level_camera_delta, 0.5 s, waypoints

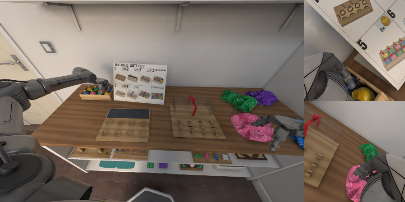R 491 414 230, 0 100 0, 24 0 97, 104, tips 9 -10 133, 25 112 135, 6 113 135, -11 113 131. L -382 508 681, 1 100 -1, -43 0 -90, 13, tips 16 -30 122, 18 -71 124, 7 -47 79, -11 -44 71. Base. Head 14 42. Camera 1372, 0 67 74, 100 0 0

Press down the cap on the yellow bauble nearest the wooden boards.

R500500500t500500500i500500500r500500500 L500508500500500500492t501494500i501507500m500500499r500500500 B500500500
